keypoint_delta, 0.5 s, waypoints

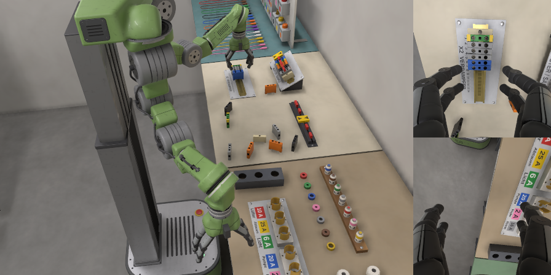R -21 915 613, 0 100 0, 95 0 30, 126, tips 18 -74 147, 18 74 147, -18 74 147, -18 -74 147. L 89 963 1645, 0 100 3, 100 0 9, 68, tips 19 42 147, 18 -42 146, -18 -42 146, -18 42 147. Base. Camera 1057, -5 65 76, 100 7 0

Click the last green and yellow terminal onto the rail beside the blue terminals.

R500500500500500500500500500i500500500m500500500r500500500 L511503416511500519486500480t499508500i500492500m500492500r500508500 B500500500
